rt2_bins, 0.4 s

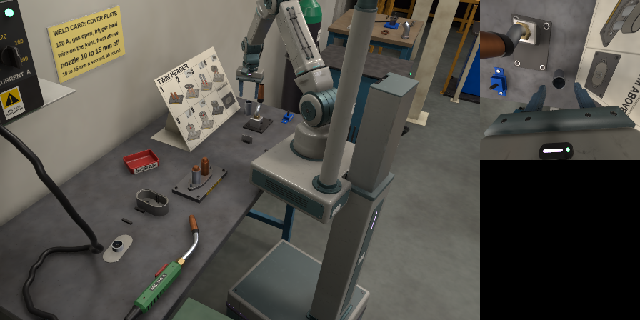R 520 -216 94, 0 0 -100, 89 46 0, 56. Base. Camera -457 1079 892, 50 -64 -58, -77 -64 5

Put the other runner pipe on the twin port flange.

0 126 128 103 129 129 128 124 128 128 128
